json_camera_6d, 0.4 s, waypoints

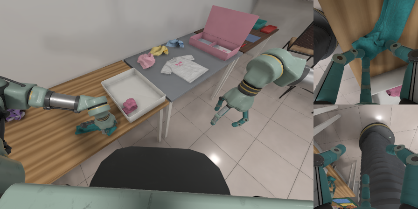R 275 56 497, -15 69 71, 1 72 -69, 89, tips 0 -53 147, 46 26 146, -46 26 147. L -269 128 657, -17 52 84, -80 -56 19, 34, tips 0 53 146, 10 -6 147, -10 -5 147. Base. Head 3 52. Camera 1425, 0 -62 -79
{"right": {"position": [0.275, 0.056, 0.497], "rotation": [0.989, 0.097, 0.111, 0.007, 0.722, -0.692], "gripper": 0.089, "thumb": [0.000, -0.053, 0.147], "index": [0.046, 0.026, 0.146], "middle": [-0.046, 0.026, 0.147]}, "left": {"position": [-0.269, 0.128, 0.657], "rotation": [-0.570, 0.645, -0.508, -0.805, -0.564, 0.187], "gripper": 0.034, "thumb": [0.000, 0.053, 0.146], "index": [0.010, -0.006, 0.147], "middle": [-0.010, -0.005, 0.147]}, "base": [0.000, 0.000, 0.000], "head": [0.049, 0.900]}

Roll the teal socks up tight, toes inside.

{"right": {"position": [0.276, 0.056, 0.497], "rotation": [0.989, 0.097, 0.110, 0.006, 0.722, -0.692], "gripper": 0.090, "thumb": [0.000, -0.053, 0.147], "index": [0.046, 0.027, 0.146], "middle": [-0.046, 0.027, 0.147]}, "left": {"position": [-0.237, 0.142, 0.644], "rotation": [-0.570, 0.647, -0.507, -0.814, -0.527, 0.243], "gripper": 0.034, "thumb": [0.000, 0.053, 0.146], "index": [0.010, -0.005, 0.147], "middle": [-0.009, -0.005, 0.146]}, "base": [0.000, 0.000, 0.000], "head": [0.048, 0.900]}
